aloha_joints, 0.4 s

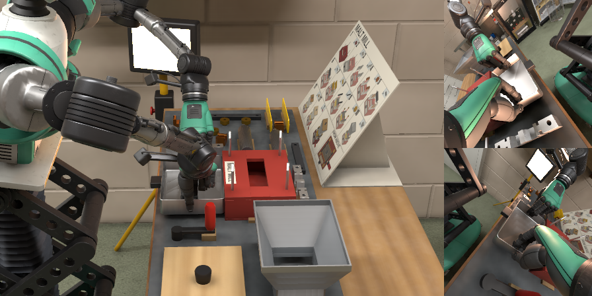R joints -56 129 39 124 119 -24 -50, 363 -93 49, 1 0 -100, 0 100 0, 0, tips 16 42 124, 26 53 125, 6 54 125, -10 43 56, -22 42 51. L joints 75 63 -87 125 92 -49 -36, 360 91 52, 0 0 -100, -1 100 0, 0, tips 14 -43 123, 21 -55 125, 5 -55 125, -10 -43 56, -22 -42 51. Torso joints 215. Base. Camera 385 -1299 858, 3 87 -49, 100 -4 0
[1.311, 1.105, -1.515, 2.174, 1.601, -0.863, -0.630, 0.00, 0.014, -0.043, 0.123, 0.021, -0.055, 0.125, 0.005, -0.055, 0.125, -0.010, -0.043, 0.056, -0.022, -0.042, 0.051, -0.983, 2.258, 0.679, 2.161, 2.080, -0.419, -0.865, 0.00, 0.016, 0.042, 0.124, 0.026, 0.053, 0.125, 0.006, 0.054, 0.125, -0.010, 0.043, 0.056, -0.022, 0.042, 0.051, 0.215, 0.000, 0.000, 0.000]

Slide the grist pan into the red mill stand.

[1.309, 1.092, -1.513, 2.152, 1.605, -0.865, -0.639, 0.01, 0.019, -0.076, 0.104, 0.020, -0.039, 0.118, 0.005, -0.036, 0.114, -0.011, -0.042, 0.056, -0.022, -0.042, 0.051, -1.002, 2.262, 0.695, 2.137, 2.093, -0.430, -0.884, 0.00, 0.020, 0.076, 0.104, 0.020, 0.038, 0.118, 0.005, 0.035, 0.114, -0.011, 0.043, 0.055, -0.022, 0.042, 0.051, 0.215, 0.000, 0.000, 0.000]
